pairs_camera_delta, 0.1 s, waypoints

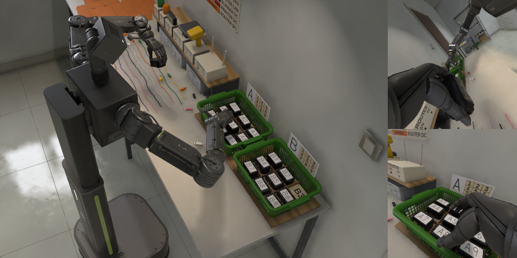R 118 -51 1978, -23 19 95, 79 -53 30, 66, tips 13 0 104, 18 78 105, 3 79 105, -11 79 102, -22 77 91. L -182 -329 2089, 17 89 43, -61 -25 75, 81, tips 13 10 103, 17 -84 104, 3 -84 105, -11 -83 102, -23 -76 91. Base. Camera 2370, 1 -68 -73

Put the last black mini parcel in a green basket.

R: position x=-42 y=-43 z=-14 rotation rx=+23.0 ry=-10.0 rz=+0.0 grip=-1 index index_x=+0 index_y=+0 index_z=+0 middle middle_x=+0 middle_y=+0 middle_z=+0 ring ring_x=+0 ring_y=+0 ring_z=+0 little little_x=-1 little_y=+3 little_z=-1 | L: position x=+84 y=+59 z=-49 rotation rx=-26.5 ry=-12.4 rz=-11.3 grip=-15 thumb thumb_x=+0 thumb_y=-22 thumb_z=+4 index index_x=-1 index_y=+14 index_z=+1 middle middle_x=+0 middle_y=+9 middle_z=+0 ring ring_x=+0 ring_y=+2 ring_z=+0 little little_x=+0 little_y=-1 little_z=-1 | base forward=+0 left=+0 turn_left=+0.1
